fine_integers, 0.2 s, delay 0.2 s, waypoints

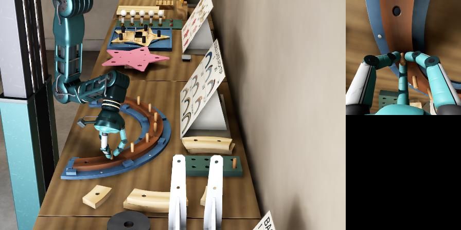R 231 -158 905, 0 0 -100, 17 99 0, 11, tips 0 -15 152, 11 6 152, -12 7 152. Base. Camera 635 -1575 1788, -12 88 -45, 99 15 2
23076,-15772,90471,-2607,-31282,20,1099,0,-1470,15186,1102,636,15236,-1210,699,15215,0,0,0

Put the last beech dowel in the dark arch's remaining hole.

23076,-15772,92471,-2390,-31336,38,3042,0,-2283,15191,2001,1115,15238,-2090,1145,15219,-8,-4,-2
